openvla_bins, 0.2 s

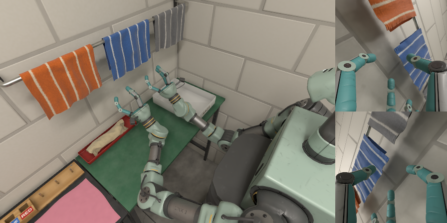R -65 -196 901, -61 -78 -12, -48 25 84, 74, tips 0 -45 147, 39 23 147, -39 22 147. L -188 -81 798, -61 -78 -11, 48 -26 -84, 74, tips 0 46 147, 39 -22 146, -39 -22 147. Base. Camera 1625, -3 -70 -72

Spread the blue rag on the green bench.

124 124 128 128 128 128 128 128 131 128 125 127 128 131 127 128 125 124 128 128 128 128 129 128 126 128 125 130 128 131 130 128 128 128 128
